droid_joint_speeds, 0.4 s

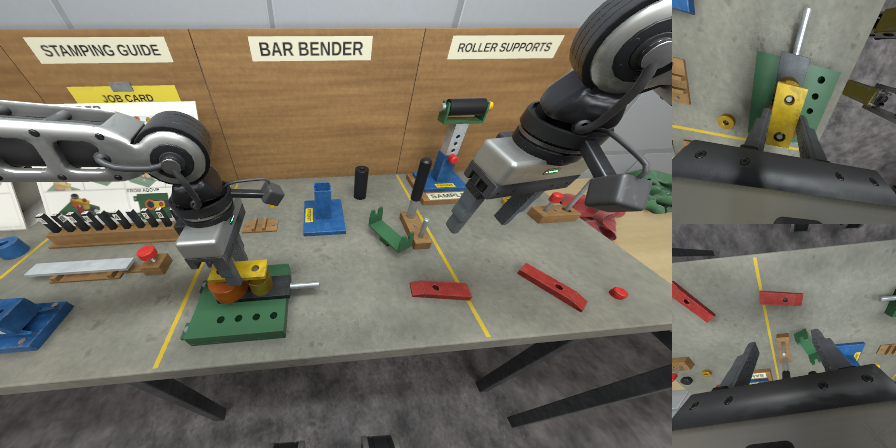R joints 112 64 -89 127 -78 95 -127, 361 -230 197, 17 3 -98, -17 99 0, 74. L joints 112 44 -110 122 -79 78 -14, 363 150 104, 1 0 -100, -100 -4 -1, 35. Torso joints 391. Base. Head -3 42. Camera 124 -4 411, 74 -4 -67, -5 -100 0

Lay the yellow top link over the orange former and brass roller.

[0.00, 0.00, 0.00, 0.00, 0.00, 0.00, 0.00, 0.33, -0.03, 0.02, -0.02, 0.02, -0.04, -0.02, 0.00, 0.77, 0.000, 0.000, 0.000, 0.000, 0.00, 0.00]
